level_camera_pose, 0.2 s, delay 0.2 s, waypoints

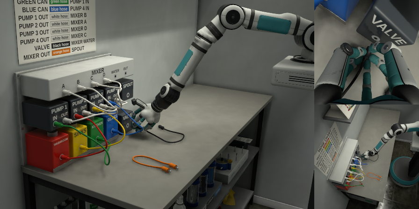R -75 600 1610, -58 75 32, 66 20 72, 13, tips 0 -14 144, 20 -7 146, 8 11 144, -8 13 144, -15 -4 144. Base. Camera 641, 1 29 96, 100 -3 0
R481650652442575532566520572013t500500500i500500500m500500500r500500500l500500500 B500500500

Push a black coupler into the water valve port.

R481650653442575532566520572000t500509494i480507487m491488491r509487491l515504491
